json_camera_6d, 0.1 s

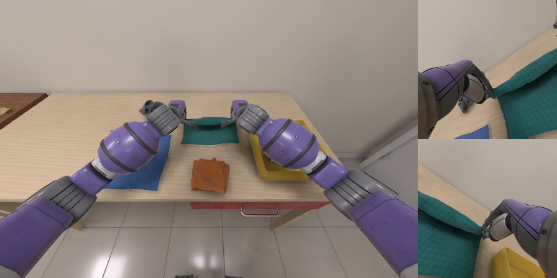R 112 -95 623, 0 32 95, 0 -95 32, 0, tips 16 44 122, 21 57 125, 4 54 124, -12 51 121. L -112 -90 608, 0 31 95, 1 95 -31, 0, tips 15 -43 121, 20 -58 124, 4 -57 124, -12 -55 122. Base. Head 0 48. Camera 1291, 0 -67 -74
{"right": {"position": [0.112, -0.095, 0.623], "rotation": [-1.000, -0.002, 0.000, 0.002, -0.949, 0.316], "gripper": 0.000, "thumb": [0.016, 0.044, 0.122], "index": [0.021, 0.057, 0.125], "middle": [0.004, 0.054, 0.124], "ring": [-0.012, 0.051, 0.121]}, "left": {"position": [-0.112, -0.090, 0.608], "rotation": [1.000, -0.006, 0.005, 0.007, 0.950, -0.313], "gripper": 0.000, "thumb": [0.015, -0.043, 0.121], "index": [0.020, -0.058, 0.124], "middle": [0.004, -0.057, 0.124], "ring": [-0.012, -0.055, 0.122]}, "base": [0.000, 0.000, 0.000], "head": [0.002, 0.837]}

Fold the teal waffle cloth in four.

{"right": {"position": [0.112, -0.080, 0.621], "rotation": [-1.000, -0.002, 0.000, 0.002, -0.950, 0.312], "gripper": 0.000, "thumb": [0.017, 0.053, 0.119], "index": [0.021, 0.049, 0.122], "middle": [0.004, 0.052, 0.123], "ring": [-0.012, 0.051, 0.121]}, "left": {"position": [-0.111, -0.073, 0.606], "rotation": [1.000, -0.005, 0.006, 0.007, 0.951, -0.309], "gripper": 0.000, "thumb": [0.016, -0.049, 0.119], "index": [0.020, -0.052, 0.122], "middle": [0.004, -0.057, 0.124], "ring": [-0.012, -0.055, 0.122]}, "base": [0.000, 0.000, 0.000], "head": [0.002, 0.837]}
